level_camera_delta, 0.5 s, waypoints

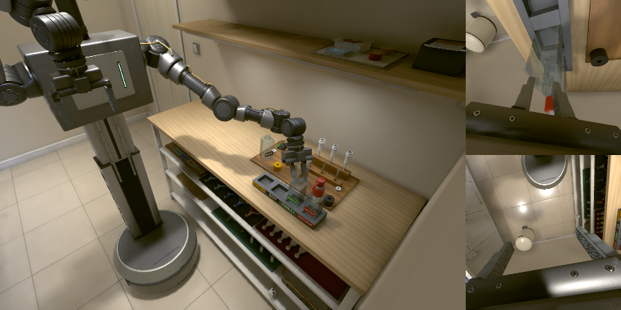R -399 309 598, 0 100 0, 74 0 67, 110. L 250 660 689, 12 83 -54, 98 0 22, 31. Base. Camera 819, -1 61 79, 100 2 0

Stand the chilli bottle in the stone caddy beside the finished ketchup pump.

R500500500 L500501500500500500516 B500500500
